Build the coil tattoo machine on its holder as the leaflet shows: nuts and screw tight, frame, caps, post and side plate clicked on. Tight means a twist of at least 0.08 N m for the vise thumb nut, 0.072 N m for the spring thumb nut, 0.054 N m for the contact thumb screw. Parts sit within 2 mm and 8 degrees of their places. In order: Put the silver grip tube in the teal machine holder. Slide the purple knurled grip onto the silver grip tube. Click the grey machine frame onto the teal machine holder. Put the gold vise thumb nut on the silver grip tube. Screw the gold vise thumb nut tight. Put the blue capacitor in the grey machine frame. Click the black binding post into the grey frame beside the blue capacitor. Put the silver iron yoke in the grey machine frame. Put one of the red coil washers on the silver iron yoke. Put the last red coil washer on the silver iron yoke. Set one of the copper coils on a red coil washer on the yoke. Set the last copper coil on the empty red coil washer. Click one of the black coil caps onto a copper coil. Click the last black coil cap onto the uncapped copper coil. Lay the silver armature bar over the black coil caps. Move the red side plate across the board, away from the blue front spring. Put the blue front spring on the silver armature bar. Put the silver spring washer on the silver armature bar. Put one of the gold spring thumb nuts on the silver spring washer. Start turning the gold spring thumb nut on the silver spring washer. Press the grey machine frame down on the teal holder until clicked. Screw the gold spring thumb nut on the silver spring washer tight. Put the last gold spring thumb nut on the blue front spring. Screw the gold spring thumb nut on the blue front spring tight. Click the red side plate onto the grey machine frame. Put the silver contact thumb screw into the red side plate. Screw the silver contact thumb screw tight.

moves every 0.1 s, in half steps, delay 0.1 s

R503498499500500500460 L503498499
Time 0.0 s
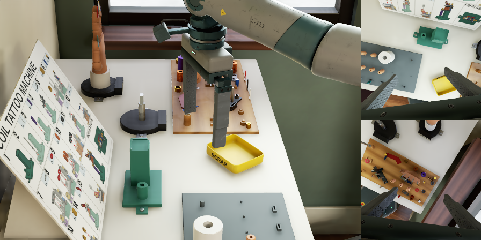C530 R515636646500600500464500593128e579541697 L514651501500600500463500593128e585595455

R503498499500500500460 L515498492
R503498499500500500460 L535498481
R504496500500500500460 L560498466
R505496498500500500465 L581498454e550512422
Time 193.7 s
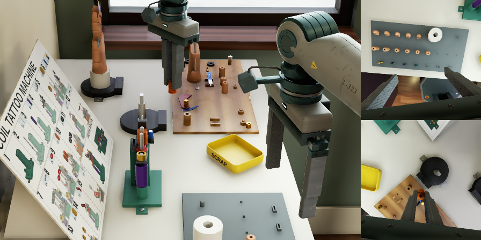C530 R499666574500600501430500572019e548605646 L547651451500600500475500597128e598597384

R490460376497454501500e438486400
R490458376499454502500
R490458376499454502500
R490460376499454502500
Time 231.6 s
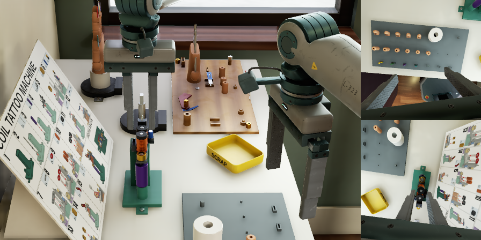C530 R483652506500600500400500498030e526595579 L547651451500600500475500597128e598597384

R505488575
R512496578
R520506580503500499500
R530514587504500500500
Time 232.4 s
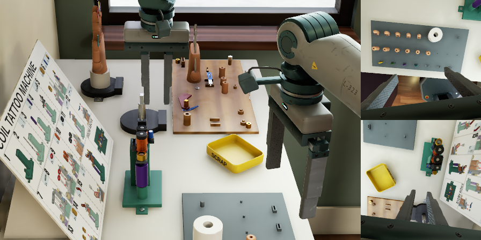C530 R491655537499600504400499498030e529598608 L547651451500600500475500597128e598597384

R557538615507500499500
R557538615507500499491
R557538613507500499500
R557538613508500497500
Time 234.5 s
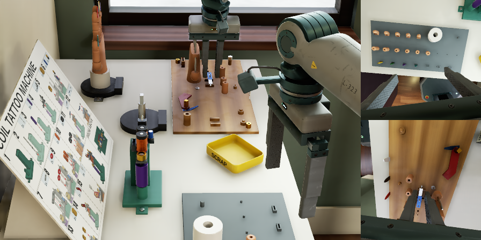C530 R525681622499598518400500498021e576594675 L547651451500600500475500597128e598597384

hold
R502496496
hold
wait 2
R502506501
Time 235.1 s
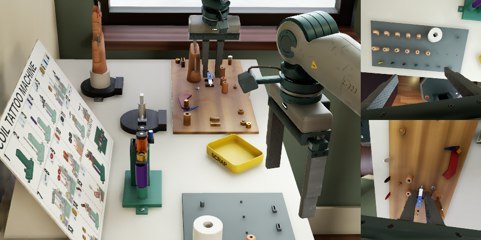C530 R525681622499598518400500498021e576594675 L547650451500600500475500597128e598597385

R502514501e492502494
R503520504
R501518503500502500500
R501516503
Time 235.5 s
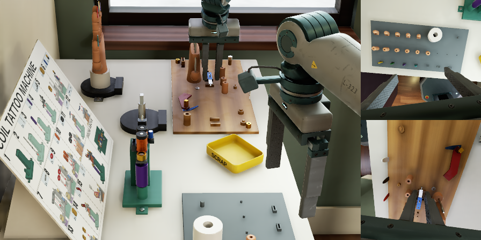C530 R525684622500598518400500498021e576594675 L547650451500600500475500597128e598597384

R504514502
R504512502
R502510501
R502506501
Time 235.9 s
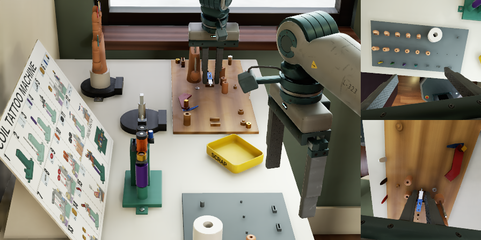C530 R525687623500598518400500499021e576595674 L547650451500600500475500597128e598597384

hold
R503500499
R503498499500500500497
R503498499500500500496
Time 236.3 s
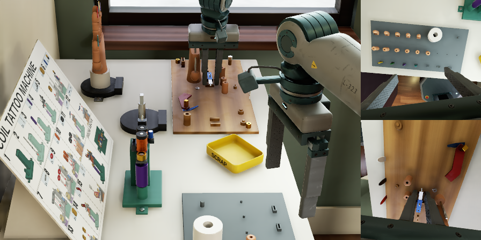C530 R525688623500598518400500499021e576595674 L547650451500600500475500597128e598597384

hold
R501498498500500500497
hold
R503498499500500500497
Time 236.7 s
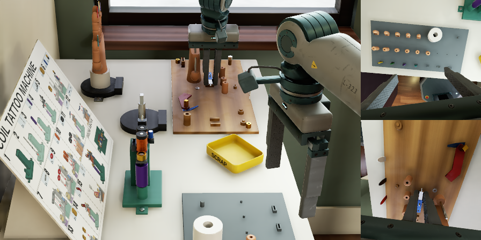C530 R525688623500598518400500499014e576595674 L547650451500600500475500597128e598597384

hold
R503496499500500500497
hold
hold
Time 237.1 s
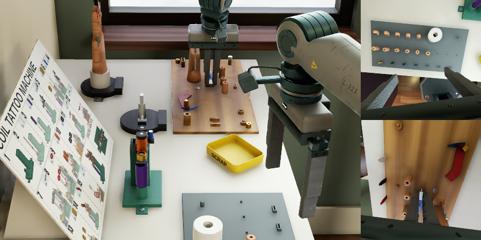C530 R525688623500598518400500499009e576595674 L547650451500600500475500597128e598597384

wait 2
R503498499502500501497
R501496498
R502484492
R503470484
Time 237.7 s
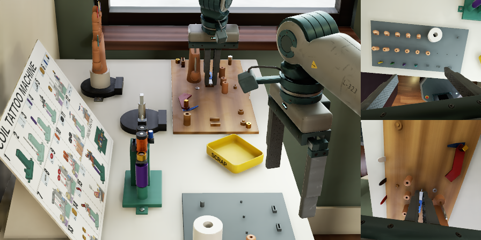C530 R525687623500598519400500499009e576595674 L547650451500600500475500597128e598597384

R503470470
R503480457
R502490448
R501494445
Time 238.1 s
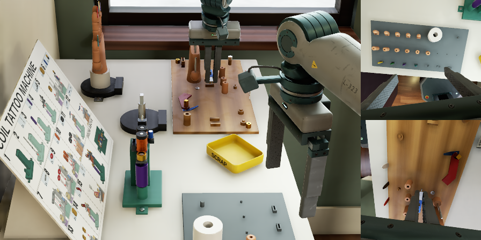C530 R525683618500598519400500499009e574596673 L547650451500600500475500597128e598597384

R499494446
R496492447
R492488447
R485482442
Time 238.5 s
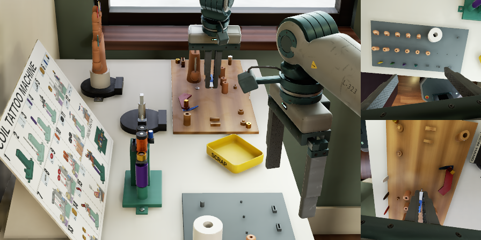C530 R524683608500598519400500499009e568599668 L547651451500600500475500597128e598597385

R476472429
R467464414
R461458400e426510423
R455454393
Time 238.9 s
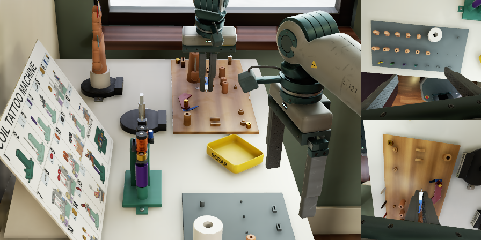C530 R520678595500598519400500499009e560602660 L547650451500600500475500597128e598597385

R454452390500498500500
R454452390
R454452390
R454452390e431472397
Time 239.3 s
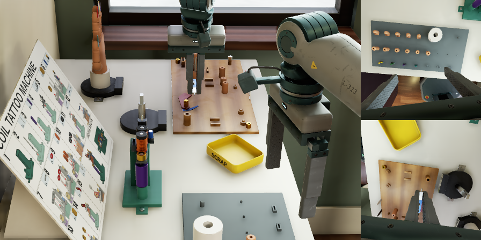C530 R511670576500598519400501498009e546603644 L547651451500600500475500597128e598597384

R454452390e434458396
R454452390499500502500e438444396
R454454390e445450390
R454452390
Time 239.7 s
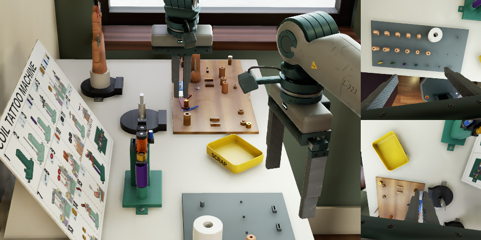C530 R502662556500598519400501499009e534597625 L547651451500600500475500597128e598597384

R454452390
R456452391e466450385
R453452392e472448381
R453452392e479454375
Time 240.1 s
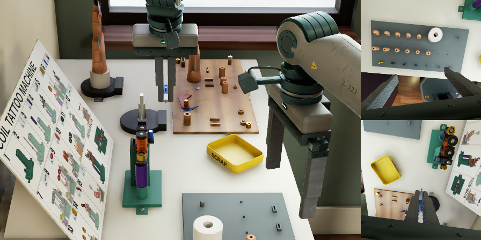C530 R494654536500598519400501499009e527590605 L547651451500600500475500597128e598597384

R454454390e488468371
R459460390e495470369
R467480392
R479504395
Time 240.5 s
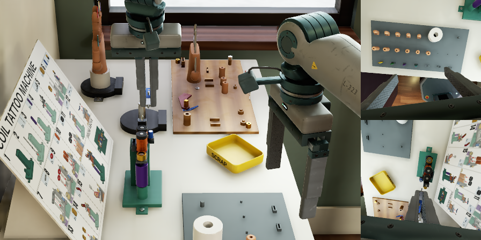C530 R486646516501598519400501499009e524582583 L547651451500600500475500597128e598597384

R489518415
R498522439
R501516470
R502508490
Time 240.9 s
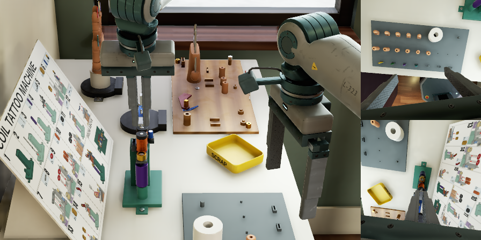C530 R483649501500598519400501499009e526582564 L547651451500600500475500597128e598597384

hold
hold
hold
hold
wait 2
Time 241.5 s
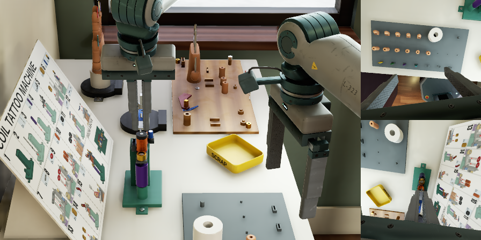C530 R483650501500598518400500498009e526583563 L547651451500600500475500597128e598597384

R502498505
hold
hold
R503498504
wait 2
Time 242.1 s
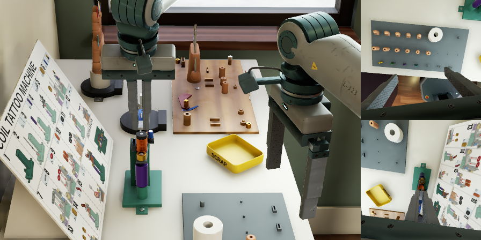C530 R483650501500598518400500498009e526583563 L547651451500600500475500597128e598597384

R503500504
R503504504
R503508504
R501510503
R501508503
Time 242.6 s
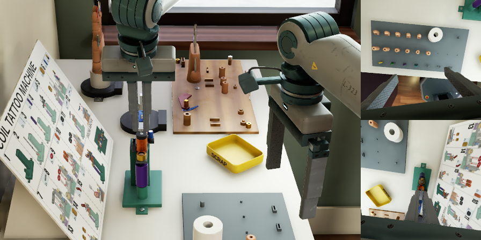C530 R483651501500598518400500498009e526583563 L547651451500600500475500597128e598597384

R502506501
R504506502
R504506502
R503506504
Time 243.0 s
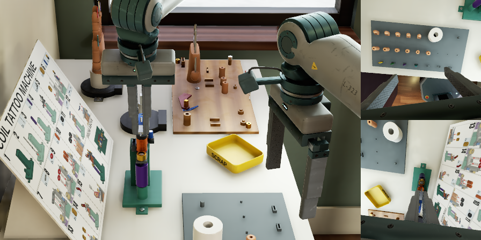C530 R483653501500598518400500498009e526584563 L547651451500600500475500597128e598597384

R503506504
R503506504
R501506503
R501504503
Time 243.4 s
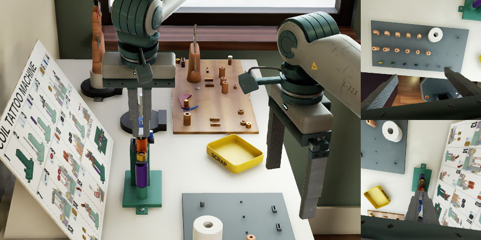C530 R484654501500598518400500498009e526585563 L547651451500600500475500597128e598597384

hold
hold
hold
R503498504500502500513
hold
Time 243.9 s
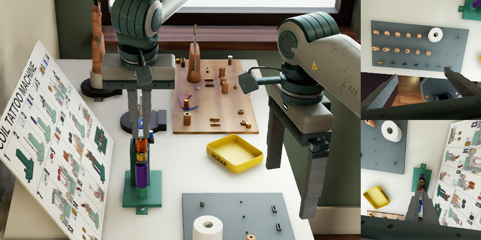C530 R483655501500598518400500499009e526586563 L547651451500600500475500597128e598597384

hold
hold
R502492510
R502482525
R501474545
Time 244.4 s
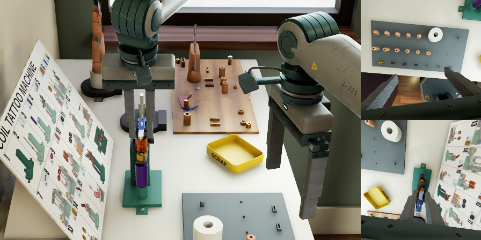C530 R483655502500598519400500499022e526586563 L547651451500600500475500597128e598597384

R501472560
R503476570
R505480573e493488567
R511486576498502499500
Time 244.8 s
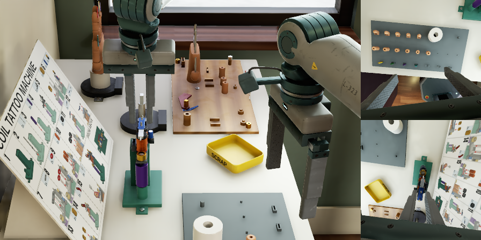C530 R483650510500598518400500499022e525584573 L547651451500600500475500597128e598597384

R515492580496510500500
R524498591495516502500
R529504604493520501500
R534508615492522503500
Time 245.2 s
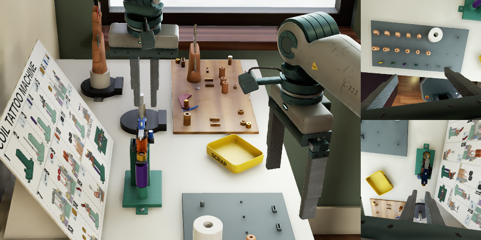C530 R485649524499599516400499504022e524584590 L547651451500600500475500597128e598597384

R534510620492524503500
R537514619492526503500
R538520617490526502500e541512625
R537528615490526502500
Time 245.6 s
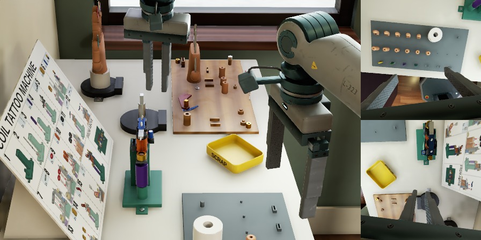C530 R491651545499599511402497518022e529587614 L547650451500600500475500597128e598597384

R539536611490524502500
R540546607493524501500
R540554603493522501500
R540562598492522503500
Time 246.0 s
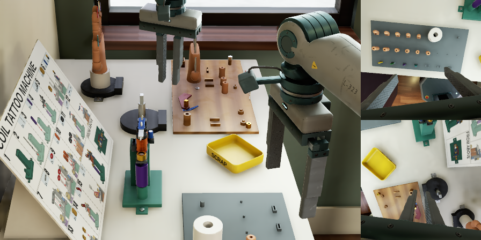C530 R497657565498600505406497533022e538590637 L547650451500600500475500597128e598597384

R541568597492522503500
R540568589492522503500
R538564580492522503500
R528558562494518504500
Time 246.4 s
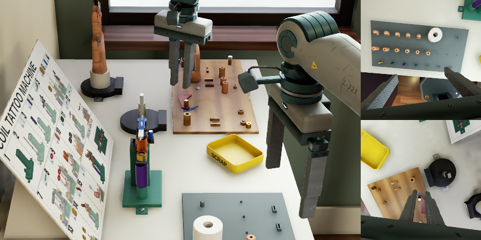C530 R504669582497600501411497546022e551594654 L547650451500600500475500597128e598597384

R519552540
R509538519
R504522506
R502506501
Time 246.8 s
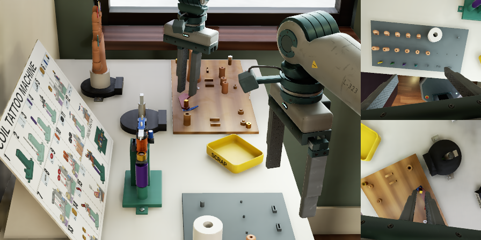C530 R508679591496600498415497553022e559596661 L547650451500600500475500597128e598597384

hold
hold
hold
hold
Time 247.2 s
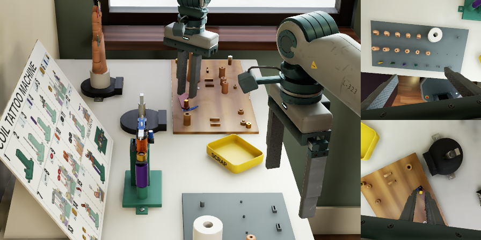C530 R508680591495600498415497553022e559597661 L547650451500600500475500597128e598597384

hold
R502498496
hold
R502496496
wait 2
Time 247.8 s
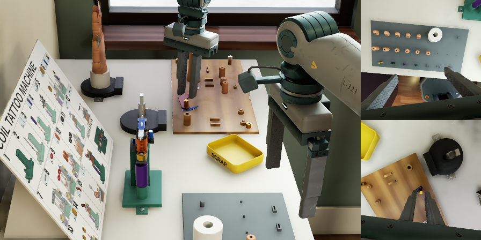C530 R508680591496600498415497553022e559597661 L547651451500600500475500597128e598597384

hold
R501506498
R501514498
R503520499
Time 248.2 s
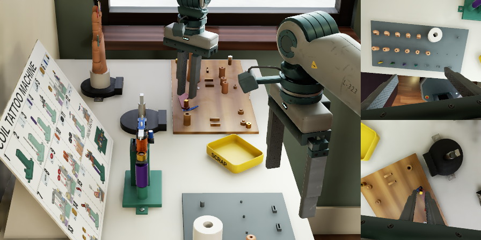C530 R508681591495600498415497553022e559597661 L547650451500600500475500597128e598597384

R502520501
R502518501
R501516498
R501516498
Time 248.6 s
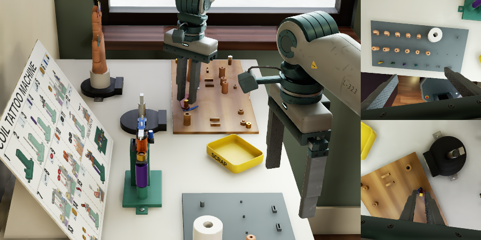C530 R508685591496600498415497553022e559599660 L547650451500600500475500597128e598597384

R501514498e493502492
R502510501
hold
hold
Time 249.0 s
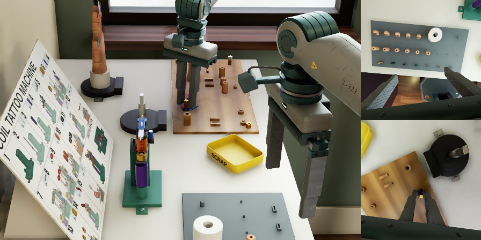C530 R508687591496600498415497553022e558599659 L547651451500600500475500597128e598597384

hold
R501496498500500500497
R501496498500500500496
R501498498500500500497
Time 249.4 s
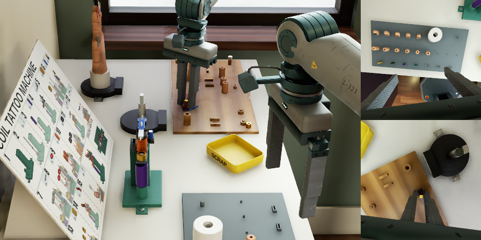C530 R508687591496600498415497553018e558599659 L547650451500600500475500597128e598597384

R503498499
R503498499500500500497
hold
R502498501500500500497
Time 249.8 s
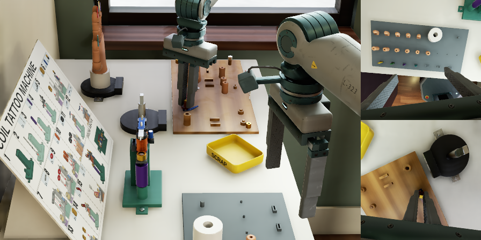C530 R508687590496600498415497553013e558599659 L547650451500600500475500597128e598597384

hold
R503498499500500500497
hold
hold
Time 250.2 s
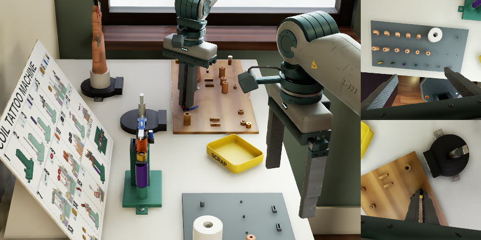C530 R507687591496600498415497553008e558599659 L547650451500600500475500597128e598597384

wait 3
R502498501500500500497
R503496499500502500497
R506486501500504500497
R512478499500512500500
R513478500500530500500
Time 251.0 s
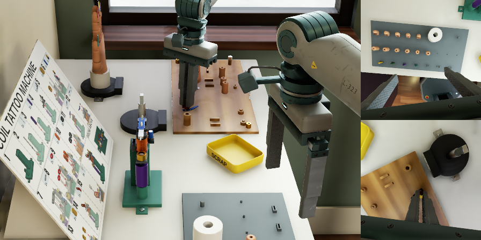C530 R508686591496600498416498554008e558599659 L547651451500600500475500597128e598597384

R516484499498548499500
R520490500499564497500
R524492500499574497500
R527492499499578497500
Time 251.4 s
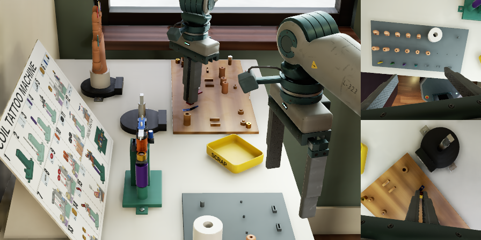C530 R511684591496600499437499577008e559599661 L547650451500600500475500597128e598597384

R529492498499580497500
R529490498499580497500e503498504
R529490498499580497500
R529490500500580496500
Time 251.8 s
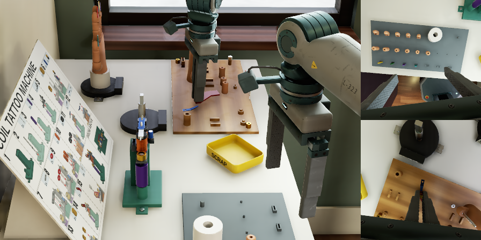C530 R515683590498600500481500598008e561599662 L547651451500600500475500597128e598597384

R524492500499580497500
R522494501499578497500
R518500500499570497500
R519508498499550497500
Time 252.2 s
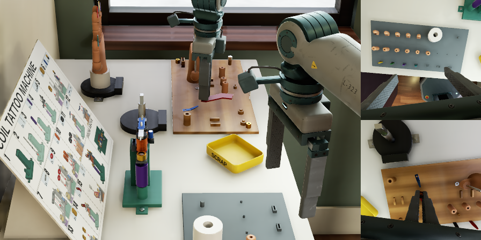C530 R519682591499600500529500596008e562600663 L547650451500600500475500597128e598597384

R519518498499528497500
R513516500500510500500
R507508499
hold
